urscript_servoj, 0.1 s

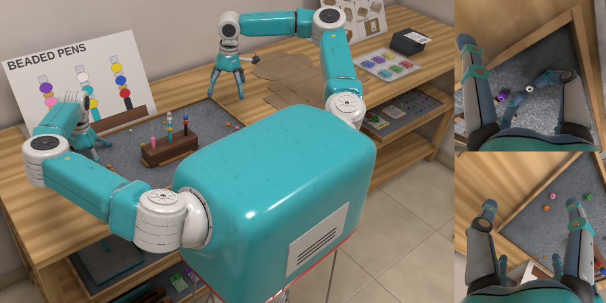R joints 104 66 -93 92 109 -82 -45, 508 -285 148, -1 -1 -100, 1 100 -1, 126, tips 0 -71 124, 74 0 123, 0 70 124, -74 0 123. L joints 85 39 -80 63 -87 81 53, 590 196 18, 0 -1 -100, 98 20 0, 24, tips 0 19 111, 93 0 111, 0 -19 111, -93 0 112. Torso joints 337. Base. Camera -418 564 930, 56 -52 -65, -65 -76 6
servoj([1.8160, 1.1492, -1.6285, 1.6144, 1.9007, -1.4387, -0.7780]) # right
rq_move(0) # right
set_thumb([0.000, -0.071, 0.124]) # right
set_index([0.074, 0.000, 0.123]) # right
set_middle([0.000, 0.070, 0.124]) # right
set_ring([-0.074, 0.000, 0.123]) # right
servoj([1.4898, 0.6726, -1.3891, 1.1038, -1.5214, 1.4103, 0.9269]) # left
rq_move(207) # left
set_thumb([0.000, 0.019, 0.111]) # left
set_index([0.093, 0.000, 0.111]) # left
set_middle([0.000, -0.019, 0.111]) # left
set_ring([-0.093, 0.000, 0.112]) # left
set_torso([0.337])
set_base([0.000, 0.000, 0.0000])

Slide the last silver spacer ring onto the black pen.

servoj([1.8159, 1.1484, -1.6284, 1.6130, 1.9008, -1.4390, -0.7788]) # right
set_thumb([0.000, -0.072, 0.123]) # right
set_index([0.073, 0.000, 0.123]) # right
set_middle([0.000, 0.072, 0.123]) # right
set_ring([-0.073, 0.000, 0.123]) # right
servoj([1.4877, 0.6704, -1.3900, 1.1001, -1.5212, 1.4094, 0.9247]) # left
rq_move(202) # left
set_thumb([0.000, 0.018, 0.112]) # left
set_index([0.097, 0.000, 0.107]) # left
set_middle([0.000, -0.018, 0.112]) # left
set_ring([-0.096, 0.000, 0.109]) # left
set_base([0.000, 0.000, -0.0003])
